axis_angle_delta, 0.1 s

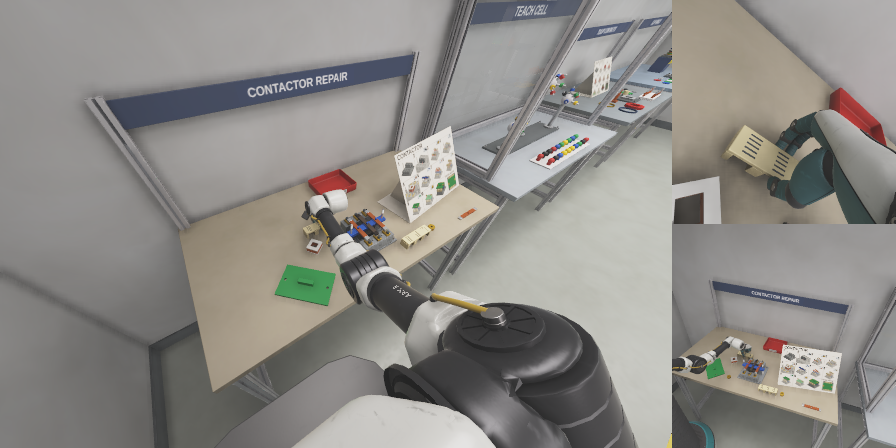R 651 -323 36, 1 -1 -100, 100 1 1, 33, tips 15 23 124, 24 71 125, 6 71 125, -10 43 56, -22 42 51. Base. Head -32 46. Camera 61 -46 709, 59 -36 -72, -52 -85 0

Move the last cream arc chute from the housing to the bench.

position: -0.1 0.0 -0.1; rotation: 0.02 0.99 0.10 0.1; gripper: 3.2; thumb: 0.0 -0.2 0.0; index: 0.0 0.1 0.0; middle: 0.0 0.1 0.0; ring: 0.0 0.0 0.0; little: 0.0 0.0 0.0
base: 0.0 0.0 0.0
